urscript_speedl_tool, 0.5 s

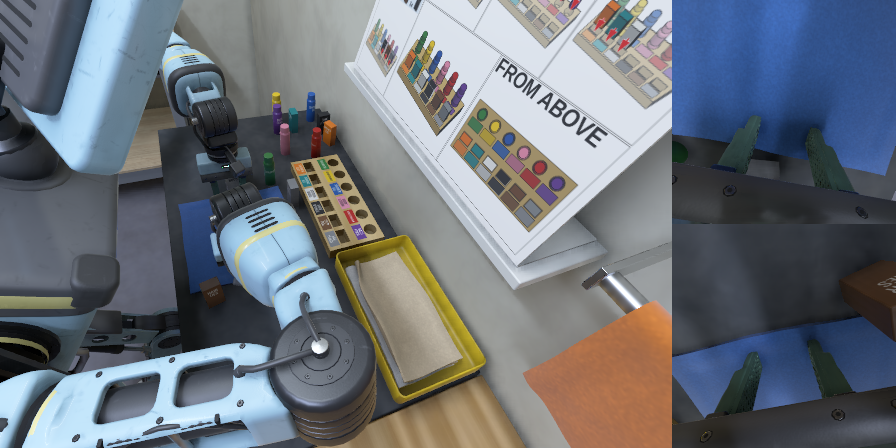R -127 624 395, -5 99 13, -94 0 -35, 49. L -197 623 582, 5 99 -14, -94 -1 -35, 48. Base. Camera 1440, 7 77 64, 100 -9 0

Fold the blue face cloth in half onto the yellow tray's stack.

speedl(in_tool([0.000, 0.000, 0.000, 0.00, 0.00, 0.00]), a=5) # right
rq_move(173) # right
speedl(in_tool([0.000, 0.000, 0.001, 0.00, 0.00, 0.00]), a=5) # left
rq_move(174) # left
set_base([0.000, 0.000, 0.000])
